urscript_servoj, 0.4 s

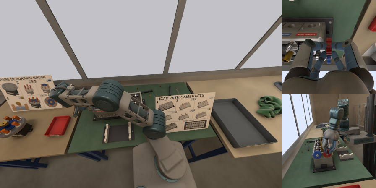R joints -24 -52 38 72 37 59 -3, 452 500 161, 32 0 -95, 67 71 23, 23, tips 0 -21 156, 21 0 156, 0 21 156, -21 0 157. Torso joints 573. Base. Head -6 49. Camera 18 156 743, 66 -7 -75, -10 -99 0
servoj([-0.4161, -0.9027, 0.6632, 1.2604, 0.6467, 1.0379, -0.0578])
rq_move(218)
set_thumb([0.000, -0.021, 0.156])
set_index([0.021, 0.000, 0.156])
set_middle([0.000, 0.021, 0.156])
set_ring([-0.021, 0.000, 0.157])
set_torso([0.573])
set_base([0.000, 0.000, 0.0000])
set_head([-0.1015, 0.8500])

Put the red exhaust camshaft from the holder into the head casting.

servoj([-0.4434, -0.9706, 0.6458, 1.3526, 0.7958, 0.9048, -0.0684])
rq_move(242)
set_thumb([0.000, -0.014, 0.154])
set_index([0.009, 0.000, 0.151])
set_middle([0.000, 0.010, 0.151])
set_ring([-0.008, 0.000, 0.151])
set_base([0.000, 0.000, -0.0002])
set_head([-0.1042, 0.8500])
